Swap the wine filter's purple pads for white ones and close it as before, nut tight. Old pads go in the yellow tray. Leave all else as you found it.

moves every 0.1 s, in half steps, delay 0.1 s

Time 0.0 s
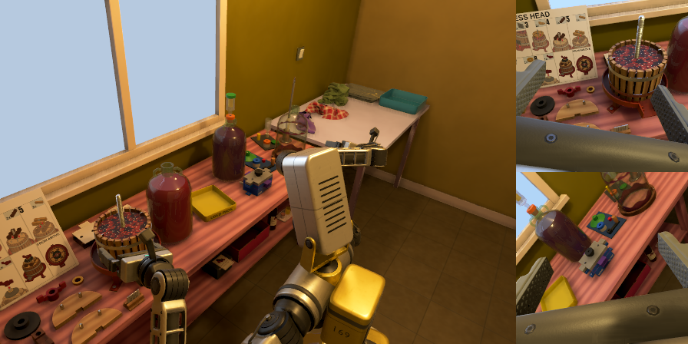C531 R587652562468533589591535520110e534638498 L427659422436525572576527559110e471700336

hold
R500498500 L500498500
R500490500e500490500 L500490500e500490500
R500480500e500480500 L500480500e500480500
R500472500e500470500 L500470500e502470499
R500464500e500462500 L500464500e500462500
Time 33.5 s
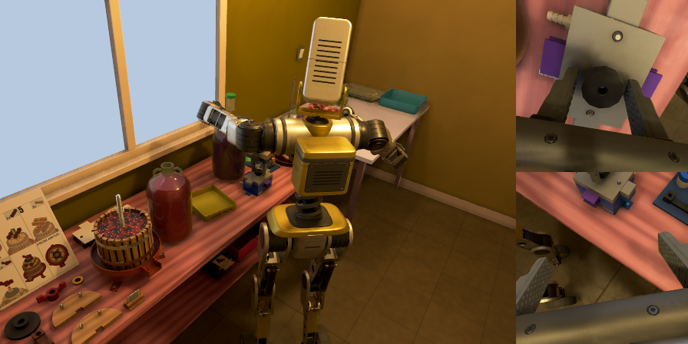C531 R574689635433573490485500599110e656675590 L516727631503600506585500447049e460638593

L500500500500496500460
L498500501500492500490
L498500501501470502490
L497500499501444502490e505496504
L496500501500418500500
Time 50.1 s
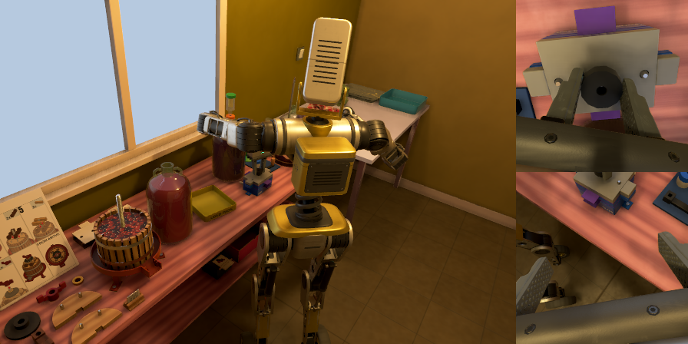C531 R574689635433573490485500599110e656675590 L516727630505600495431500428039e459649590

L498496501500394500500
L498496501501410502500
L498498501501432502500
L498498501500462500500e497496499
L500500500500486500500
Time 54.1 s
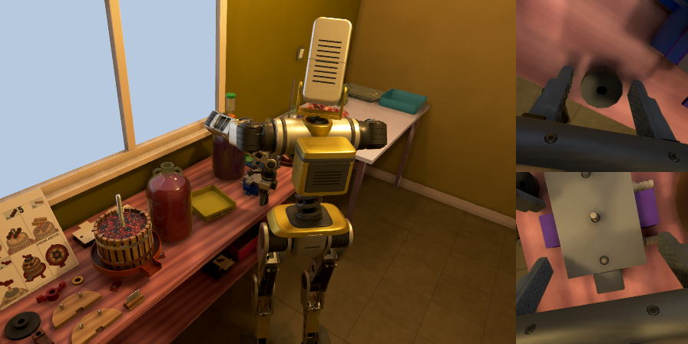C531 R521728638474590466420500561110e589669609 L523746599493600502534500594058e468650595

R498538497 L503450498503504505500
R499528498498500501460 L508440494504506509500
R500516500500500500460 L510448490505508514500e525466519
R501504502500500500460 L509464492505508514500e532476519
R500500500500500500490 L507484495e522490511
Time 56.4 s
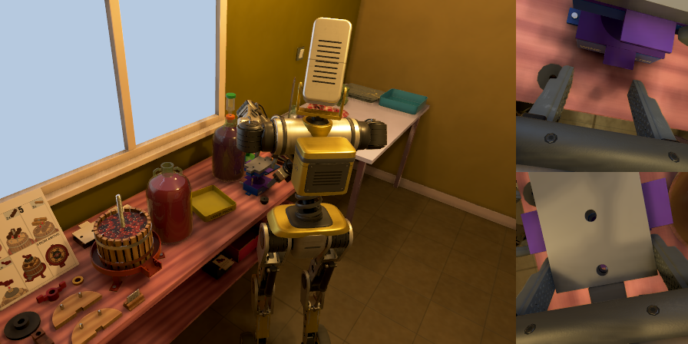C531 R521720637474590465420500561090e592667611 L532729612455582534560500580058e500640605

hold
hold
R513490505498504501500
R529480514498508501500e531508503 L499500503501500502500
R550470526500514500500 L492502517507500510500e506512498
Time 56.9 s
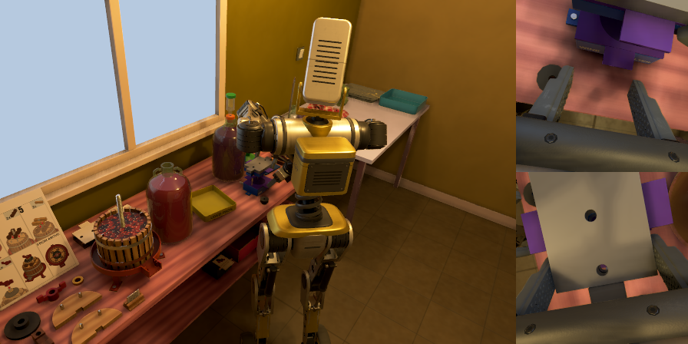C531 R523719638473590465422500562090e595668612 L532729612455582535560500580058e500640605

R561464533500520500500 L484508533512500518500e509528496
R573464539498522501500 L477520545519500524500e522544492
R576472540498524501500 L475530549521500527500e521558488
R577484542500524500500 L484536530514500517500e509562484
R575496538500524500500 L494538509505500507477e497552485
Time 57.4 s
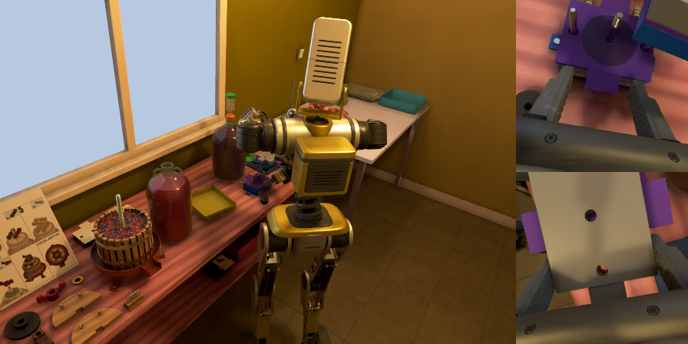C531 R541711648466590471435500576090e612668613 L527734622440567545560500580058e504653602

R560502531500520500500 L498524501e496530491
R542504522500514500500
R520502511
R505500504
hold
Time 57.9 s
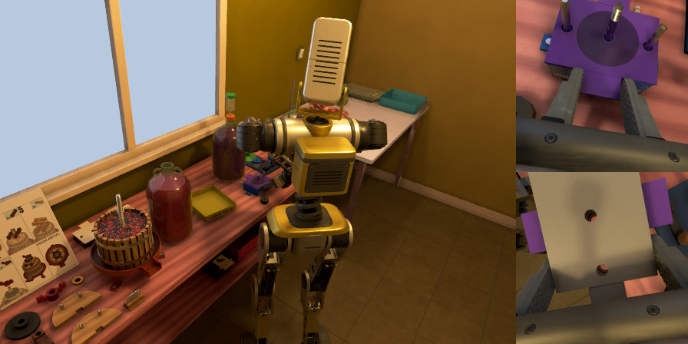C531 R553711654463590476446500584090e620669612 L526738622439565545560500580039e504656601

hold
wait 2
L499482498
L499462498
L500444500
L499438498500498500500
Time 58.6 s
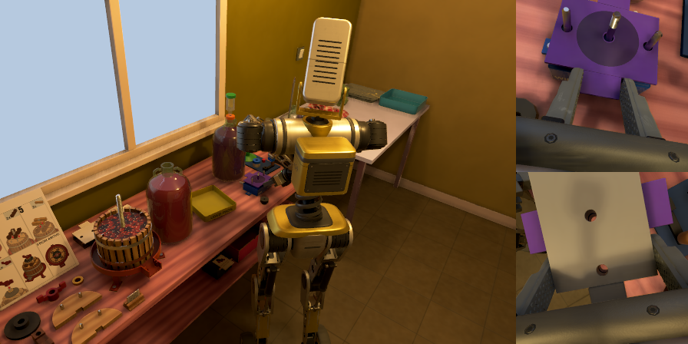C531 R553711654464590476446500584090e620669612 L526732622440566545560500580039e501652603

L483436492500490500500
L463442482501476497500
L433452466501456497500e451464502
L416464458499442496500e444458500
L407476452499434496500e436454495
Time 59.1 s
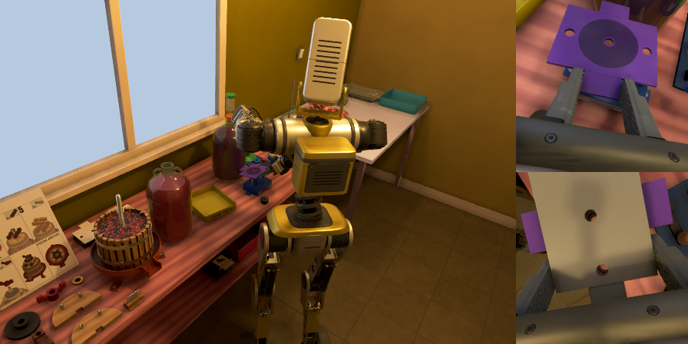C531 R553711654463590476446500584090e620669612 L516717617433568531541498591039e490641604

L406486451498432494500e425470486
L406498455500434493500
L407514457500434493500
L410532460499436496500
L413542465499440496500
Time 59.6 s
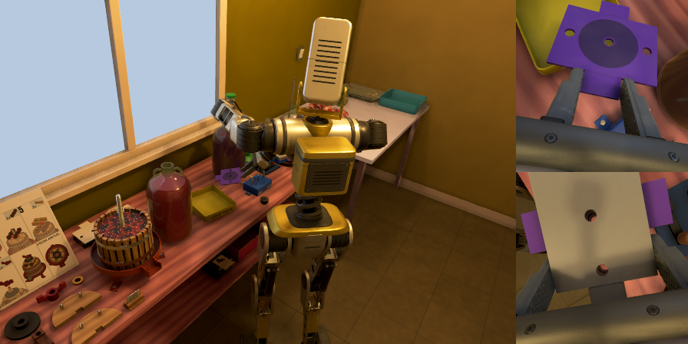C531 R553711654463590476446500584090e620669612 L491717605432572487479498598039e467640596

L417548467501442494500
L424548470501446494500
L445546480499462496500
L469538490501480497500
L487522495500492500500
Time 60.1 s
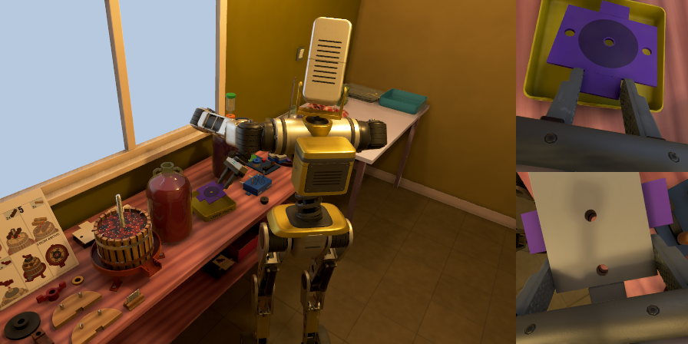C531 R553711654464590476446500584090e620669612 L472730598448575459438500579039e454645586

hold
hold
L503500501
L501502502
L500512500
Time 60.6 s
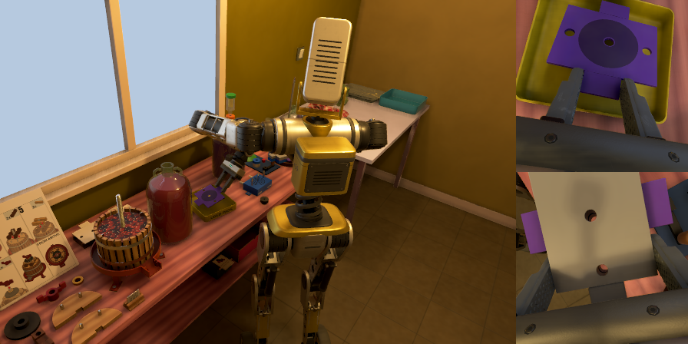C531 R553711654464590476446500584090e620669612 L471731597449575458437500577039e454646586

L501526497
L501536497
L499540498502500499500
L499538498
L499532498
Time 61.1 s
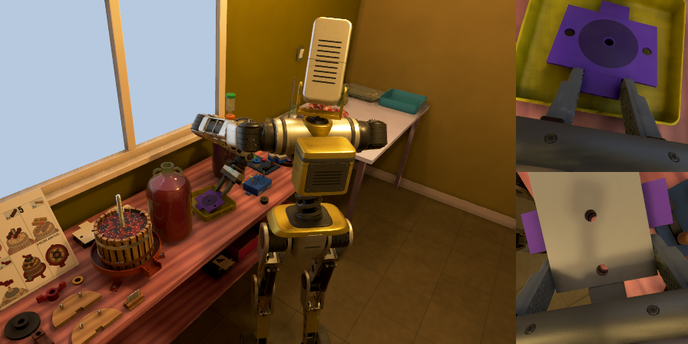C531 R553711654464590476446500584090e620669612 L471740597449575458437500577039e456652587

L499518498
hold
hold
L500500500500500500511
hold
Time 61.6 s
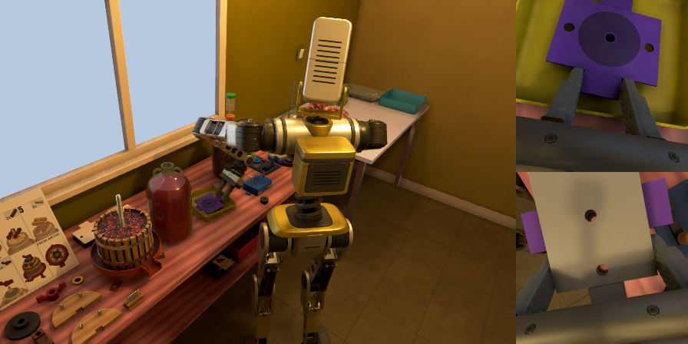C531 R553711654464590476446500584090e620669612 L471743597449575458437500577039e457653587

hold
hold
L500496500
L500478500
L497456499500500500540
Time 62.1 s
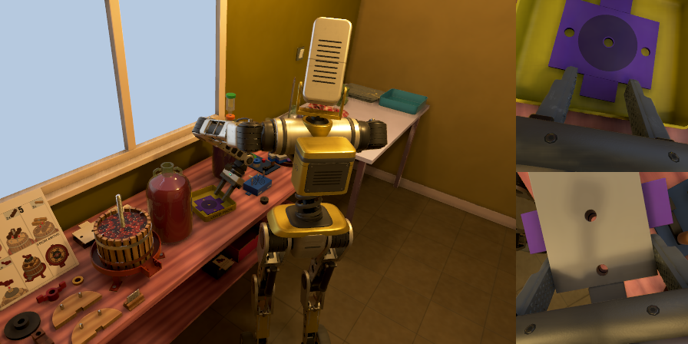C531 R553712654464590476446500584090e620669612 L471741597449575458437500578050e456652586

L485434496499498503540
L466424489498498504540
L438440480495500506520
L413464472494500509500e457466462
L399482470492500510500e460474460
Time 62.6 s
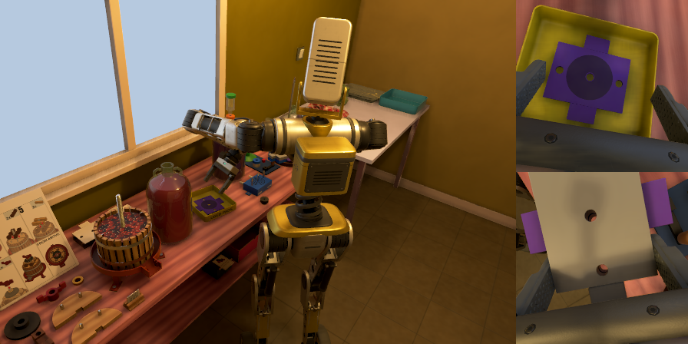C531 R553711654463590476446500584090e620669612 L458726593446572456436499577110e446642579

L397492474492500510500e464482459
L395500475492498510500
L396504476491496508500
L396506476491498508500e477514460
L396508476492498510500e480518460
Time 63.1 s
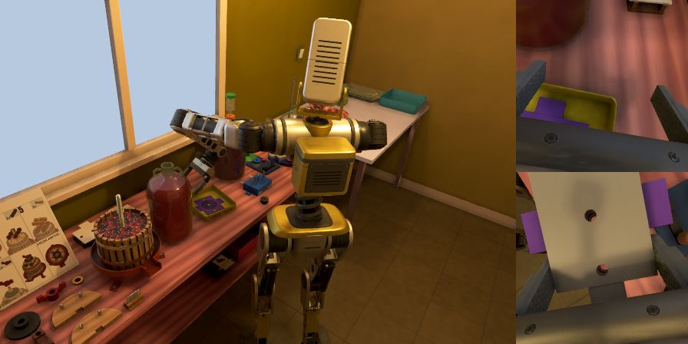C531 R553711654463590476446500584090e620669612 L430725586441563450435500576110e437640568

L396510476492496510500e486520469
L399512477491496508500e491520477
L401516473491494511500e496526481
L402520468491492511500e502530489
L411528462491486508500
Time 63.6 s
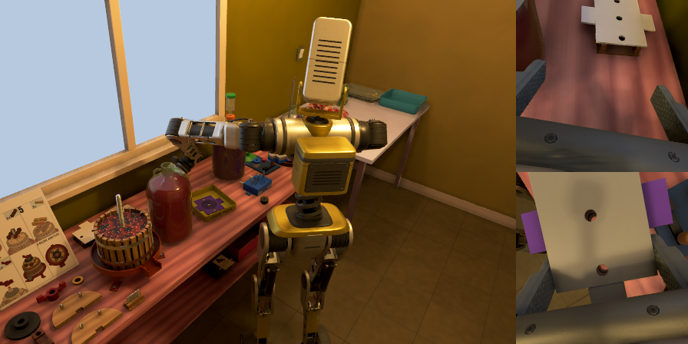C531 R553711654463590476446500584090e620669612 L402729579439553441431500572110e436647562

L421534460495482506500
L441532463498484504500
L460526470499488503500
L481514486
L495504496500498500500
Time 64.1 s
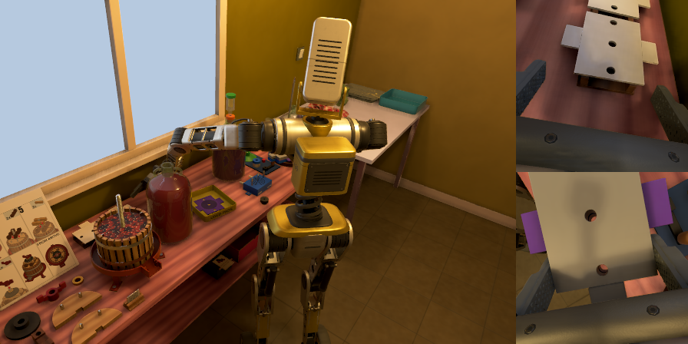C531 R553711654464590476446500584090e620669612 L388736570445549432422500563110e439656564

hold
hold
L491510497
L482518491
L477522484
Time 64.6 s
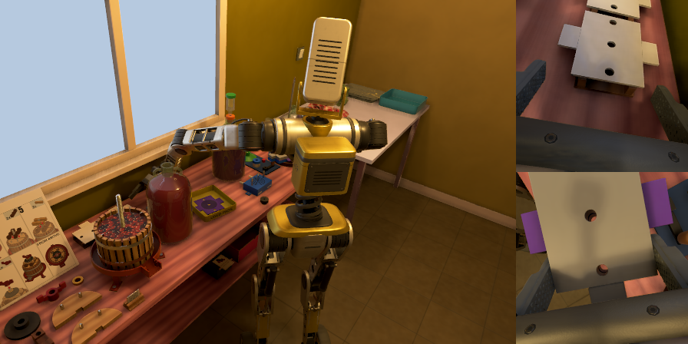C531 R553711654464590476446500584090e620669612 L386738569446549432422500562110e441659564

L474520479
L475514478
L480508482
L490502490
hold
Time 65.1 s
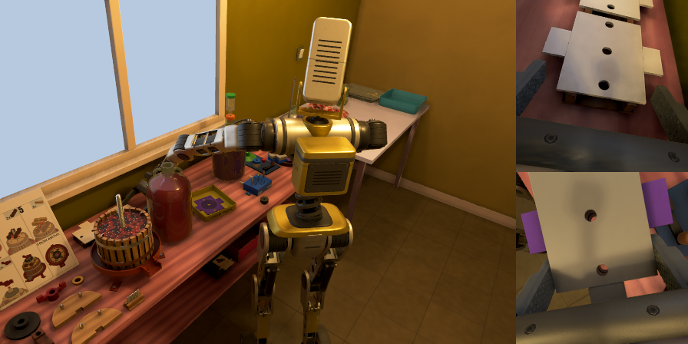C531 R553711654464590476446500584090e620669612 L381742565446549432422500562110e442663563

hold
L500500500498500501472
hold
hold
L500500500
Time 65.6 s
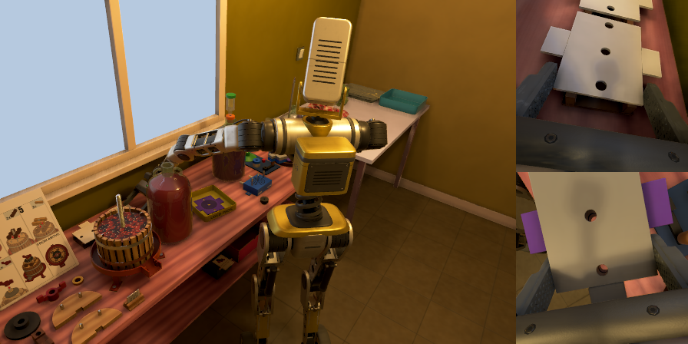C531 R553711654464590476446500584090e620669612 L381741565445548431422500562089e442663563

hold
L500500500500500500492
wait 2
L516484501502502499500
L532466507502504499500
L551458528502508499500
L568460553502514499500e485452503
L577460563501524497500
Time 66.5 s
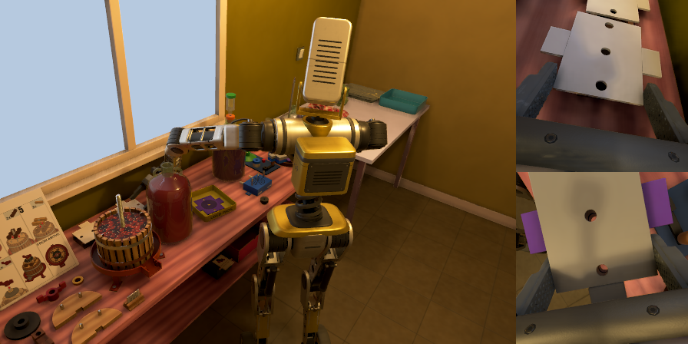C531 R553711654464590476446500584090e620669612 L391734571441550436426500568089e436651561

L583462557499534496500
L588466544499546496500
L594470535499556496500
L598472530498560494500
L602472529497560492500e498480504
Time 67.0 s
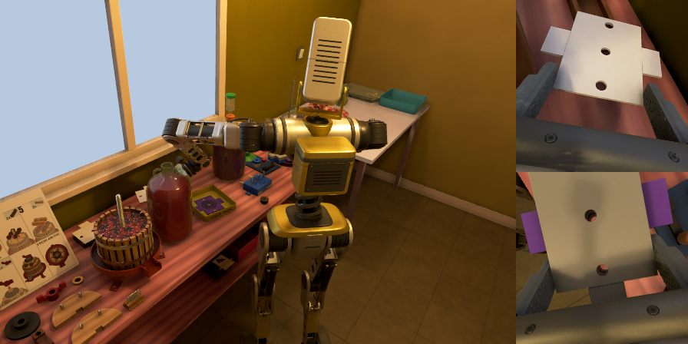C531 R553711654464590476446500584090e619669612 L415724583421553468463502593089e433643558

L604476531498562494500
L606480534498564494500
L606484534499564496500e507514514
L605488537502564496500e514518524
L605496540502562496500e519522531
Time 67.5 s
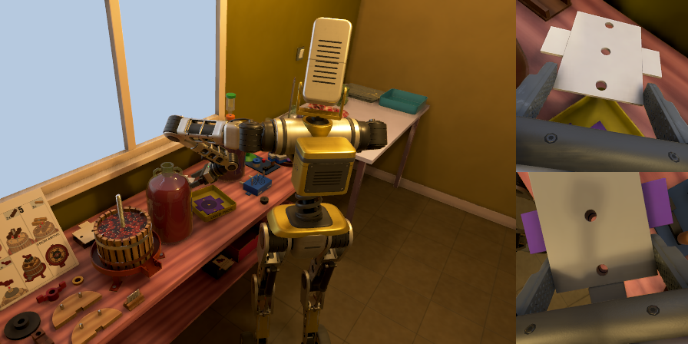C531 R553711654464590476446500584090e620669612 L444719592419557517522503597089e435644563

L606500541502562496500e519528528
L606504541502562496500e521538520
L608504540505564497500e517542510
L609506542505564497500e514542503
L610506541505564497500e512540496
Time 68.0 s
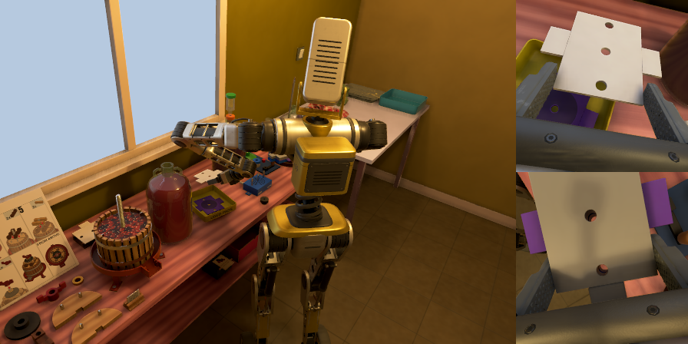C531 R553712654464590476446500584090e620669612 L473720603444558560573499569089e440654568

L612504539505564497500e509536492
L611504538505564497500e508530490
L610504536505564497500e508514504
L603504533505564497500e507498514
L586498533506564498500e489484498
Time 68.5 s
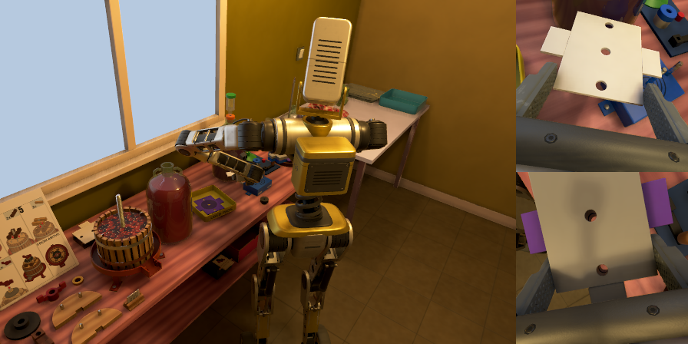C531 R553712654464590476446500584090e620669612 L500720612485556582597495522089e443660567

L562492530504564499500e474470479
L532484529508566502500e457456455
L508480526509566503500e453446442
L490486521509566503500e459446441
L481502518509560503500e470462450
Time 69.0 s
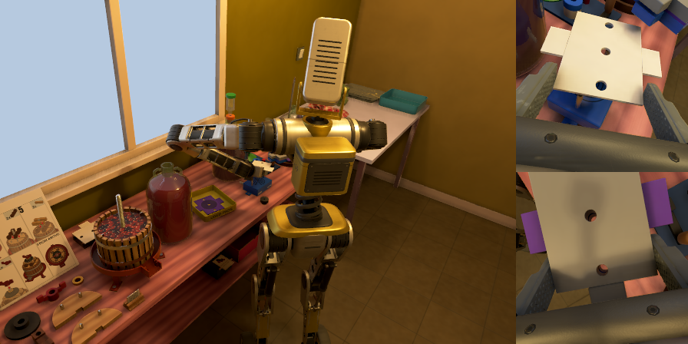C531 R553711654463590476446500584090e620669612 L512717620539549578590498456089e434649558

L481528511505540504500e488498469
L486544505502518503500e502520492
L496532501e504520499
hold
hold
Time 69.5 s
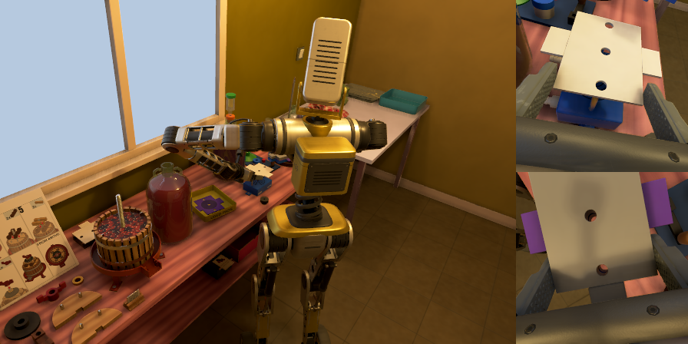C531 R553711654464590476446500584090e620669612 L509723621553548570580501440089e433650554

L498500501
hold
hold
Le502490513
Le504482524
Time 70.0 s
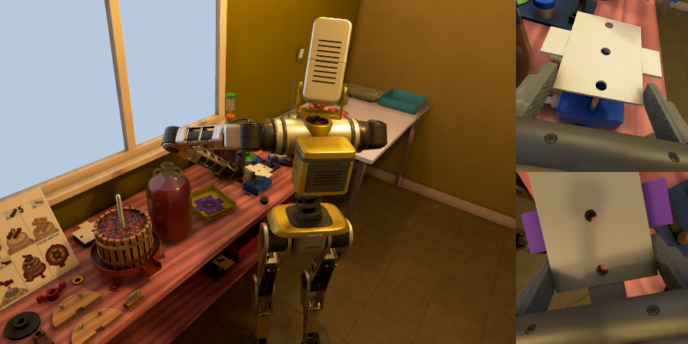C531 R553711654464590476446500584090e620669612 L509723621552548571580501440089e433650554

Le505478528
Le506476530
Le509480530
hold
Le502490511
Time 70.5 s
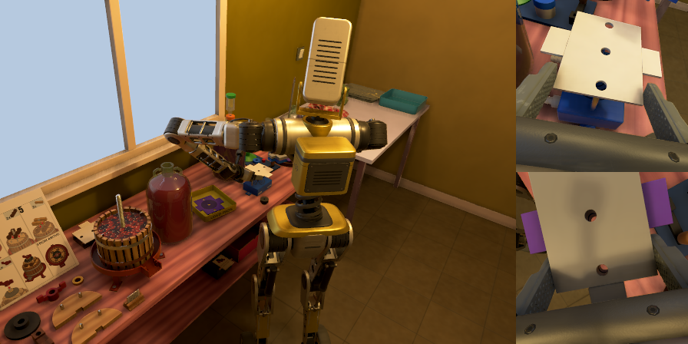C531 R553712654464590476446500584090e620669612 L509723621552548571580501440089e435645562

hold
hold
hold
L500502500
L501510497
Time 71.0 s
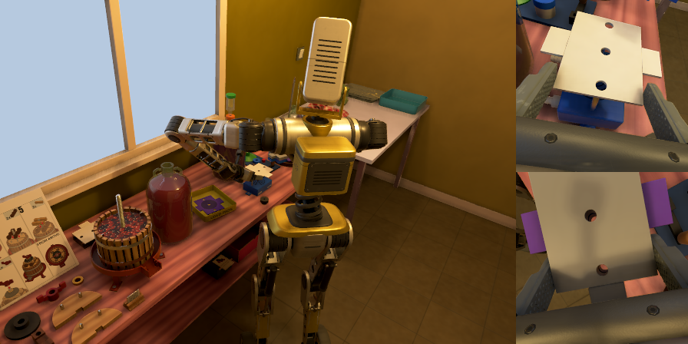C531 R553712654464590476446500584090e620669612 L509723621552548571580501440089e435644563

L501518497e501520494
L500524500497500499500e501520494
L500526500e503524493
L502530499500500500500e505530494
L499536498e506534491
